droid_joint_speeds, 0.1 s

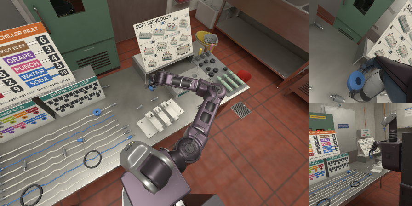R joints 93 68 -92 114 59 -72 65, 511 -284 955, -1 1 -100, 97 -24 -1, 44, tips 13 12 105, 20 67 105, 5 68 105, -9 35 47, -19 36 43. Torso joints 618. Base. Camera 29 27 1703, 42 -30 -86, -52 -85 4

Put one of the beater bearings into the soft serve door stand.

[0.08, 0.35, -0.08, -0.35, 0.06, 0.11, -0.14, 0.65, 0.000, 0.000, 0.000, 0.000, 0.000, 0.000, 0.000, 0.000, 0.000, 0.000, 0.000, 0.000, 0.000, 0.000, 0.000, -0.001, 0.000, 0.000, 0.00]
